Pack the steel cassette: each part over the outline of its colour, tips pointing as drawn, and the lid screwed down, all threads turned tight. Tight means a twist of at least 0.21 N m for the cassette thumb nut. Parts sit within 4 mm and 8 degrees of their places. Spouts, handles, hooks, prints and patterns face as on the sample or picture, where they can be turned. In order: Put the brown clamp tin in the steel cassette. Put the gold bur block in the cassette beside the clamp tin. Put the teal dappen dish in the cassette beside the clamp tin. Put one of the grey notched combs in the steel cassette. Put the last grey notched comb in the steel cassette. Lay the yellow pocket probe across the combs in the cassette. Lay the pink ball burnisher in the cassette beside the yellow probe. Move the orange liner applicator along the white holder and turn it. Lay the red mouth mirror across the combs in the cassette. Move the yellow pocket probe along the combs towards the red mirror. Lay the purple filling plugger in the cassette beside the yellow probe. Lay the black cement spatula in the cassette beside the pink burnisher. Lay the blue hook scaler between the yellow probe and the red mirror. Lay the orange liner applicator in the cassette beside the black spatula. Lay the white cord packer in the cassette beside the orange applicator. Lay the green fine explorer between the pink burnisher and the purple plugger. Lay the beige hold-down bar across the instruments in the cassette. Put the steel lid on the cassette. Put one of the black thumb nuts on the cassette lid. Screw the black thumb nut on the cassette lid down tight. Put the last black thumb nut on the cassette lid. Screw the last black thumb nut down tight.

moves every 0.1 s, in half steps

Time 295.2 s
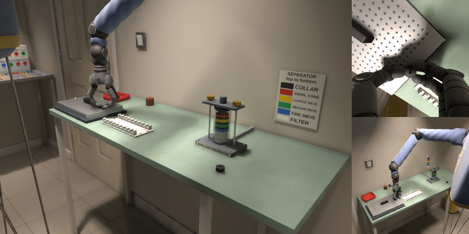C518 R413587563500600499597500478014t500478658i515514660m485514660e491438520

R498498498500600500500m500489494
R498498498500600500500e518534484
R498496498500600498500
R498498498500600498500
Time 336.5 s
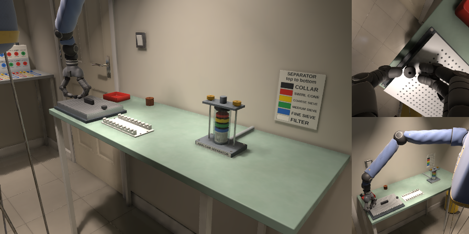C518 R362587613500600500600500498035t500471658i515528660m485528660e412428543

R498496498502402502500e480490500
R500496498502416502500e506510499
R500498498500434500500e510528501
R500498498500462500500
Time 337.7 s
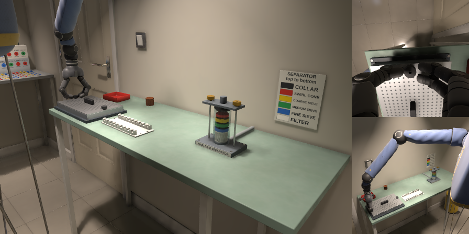C518 R362587613500600500578501562027t500475658i515525660m485525660e412427543

Rt500499500i500495500m500495500
Rt500497500i500495500m500495500
Ri500495500m500495500
Ri500495500m500495500
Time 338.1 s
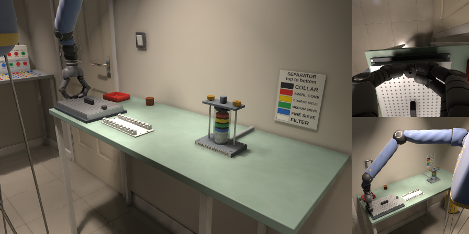C518 R362587613500600500578500562023t500473659i515519660m485519660e412427543

Ri500495500m500495500
Ri500495500m500495500
Ri500500499m500495500
Rt500504499i500499499m500499499
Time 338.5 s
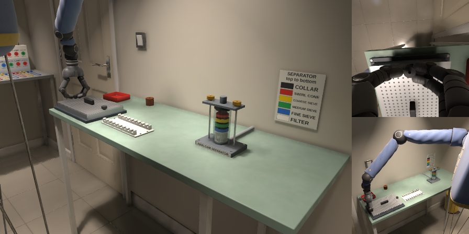C518 R362587613500600500578500562020t500473659i515516660m485514661e412427543

Rt500508498i500496498m500497498
Rt500511496i500492496m500494496
Rt500513494i500489494m500490494
R498496498500512500500t500511495i500490495m500491495e512528501
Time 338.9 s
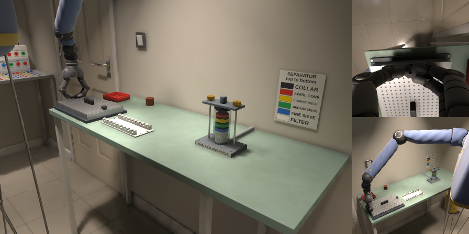C518 R362587613500600500579500562014t500478658i515515660m485514660e412427543

R498496498500536500500t500509496i500491496m500492496e536554500
R498496498500564500500e546568497
R498496498500590500500t500510495i500490496m500491496
R498496498500606498500t500511494i500489495m500490495
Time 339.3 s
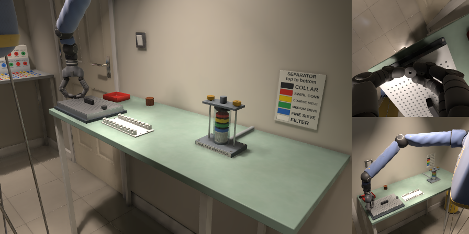C518 R362587613499600500599501513014t500477658i515514660m485514660e421437542

R498496498500610498500t500513493i500488494m500489494
R498496498500612498500
R498496500500612500500
R498496500500606500500
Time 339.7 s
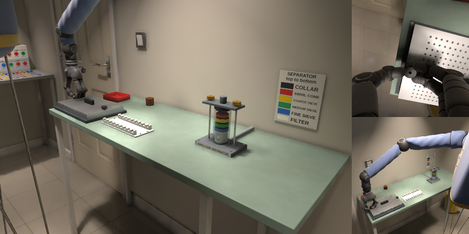C518 R362587612499600500577501436014t500478658i515514660m485513660e427448541

R498496500498596500500e499536494
R498496500498588500500
R498496500500592498500
R500496500500600498500
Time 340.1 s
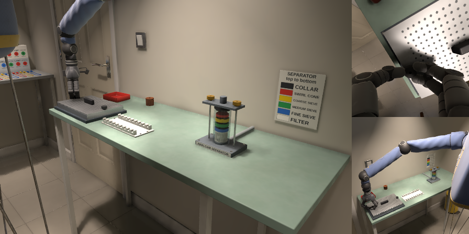C518 R362587612500600500518500402014t500478658i515514660m485513660e429455539

R500496500500604500500
R500496500500606500500
R500496500500606500500
R500496498500606500500
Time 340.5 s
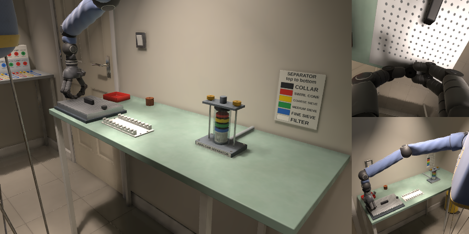C518 R362587613499600500443500418014t500478658i515514660m485514660e431464537

R500496498500606500500e493532493
R500496498500606500500
R498496498500606500500
R500496498498604500500
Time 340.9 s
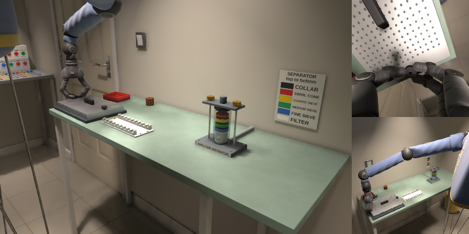C518 R362587613499600500401499483014t500478658i515515660m485514660e432470535

R500496498498602500500
R498496498500600498500
R498496498500600498500
R498496498500600500500e489520493
